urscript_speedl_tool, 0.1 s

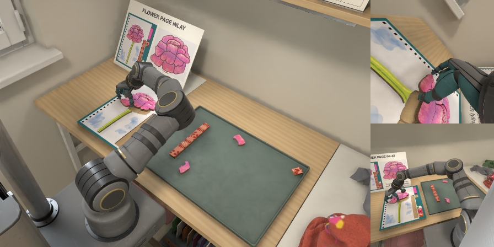R -231 815 937, -2 100 0, -77 -1 64, 39, tips 12 4 105, 13 75 106, 6 37 61. Base. Camera 845, 1 71 71, 100 -1 0

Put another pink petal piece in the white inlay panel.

speedl(in_tool([-0.007, -0.025, -0.038, 0.00, 0.00, 0.00]), a=5)
rq_move(131)
set_thumb([0.000, 0.000, 0.000])
set_index([0.000, 0.000, 0.000])
set_middle([0.000, 0.000, 0.000])
set_base([0.000, 0.000, 0.00])
